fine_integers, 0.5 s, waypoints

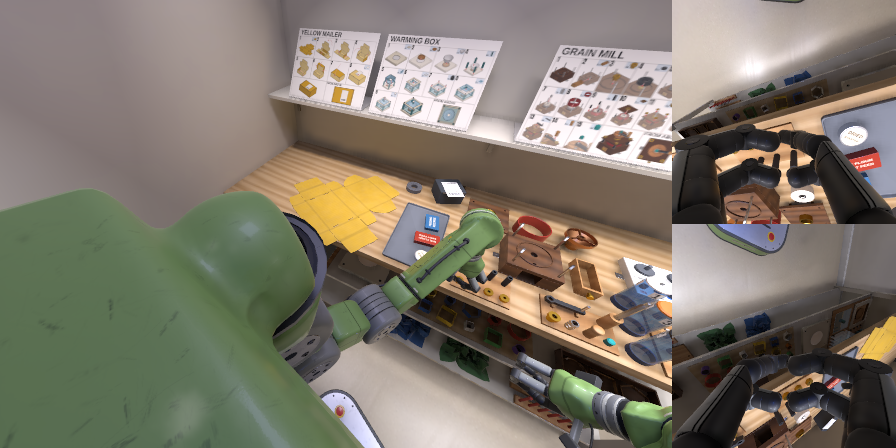R 479 -100 122, 7 52 -85, -29 83 48, 0, tips 0 0 147, 18 11 108, -18 11 108, -18 -11 108. L 590 134 123, 19 -5 -98, -6 100 -7, 0, tips 1 0 147, 18 -11 108, -18 -11 108, -18 11 108. Base. Head 54 46. Camera 82 59 742, 40 56 -72, 81 -58 0
47888,-9972,12158,-4006,28604,7894,0,3,21,14667,1842,1107,10793,-1842,1100,10816,-1842,-1100,10819,59042,13411,12335,-928,29480,-908,0,54,-5,14709,1842,-1133,10809,-1842,-1080,10782,-1842,1147,10835,0,0,0,9460,8085

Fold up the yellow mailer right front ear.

47854,-9687,12216,-4010,28608,7865,0,8,27,14668,1842,1187,10855,-1842,1077,10777,-1842,-1079,10780,59030,13732,12299,-932,29472,-958,0,85,7,14651,1842,-1179,10854,-1842,-1090,10775,-1842,1110,10915,-828,6528,-128,9462,8084
